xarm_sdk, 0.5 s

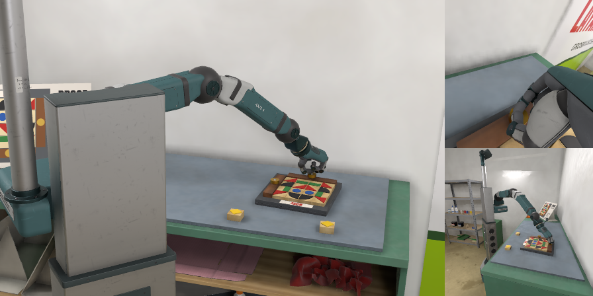R 181 -783 54, 35 -14 -93, -33 -94 2, 0, tips 18 39 106, 20 48 107, 7 45 63. Base. Camera -1351 439 821, 82 -47 -33, -50 -87 2
arm.set_servo_cartesian([181.0, -782.6, 54.3, 178.9, -22.1, -19.1])
arm.set_gripper_position(0)
arm.move_thumb(17.5, 39.0, 106.4)
arm.move_index(19.6, 48.4, 107.5)
arm.move_middle(6.7, 44.7, 62.9)
base.move(0.0, 0.0, 0.0)

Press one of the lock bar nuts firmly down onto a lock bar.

arm.set_servo_cartesian([182.1, -783.7, 53.4, 179.5, -32.4, -28.7])
arm.move_thumb(19.5, 51.1, 99.5)
arm.move_index(21.5, 40.4, 100.6)
arm.move_middle(6.7, 44.8, 63.9)
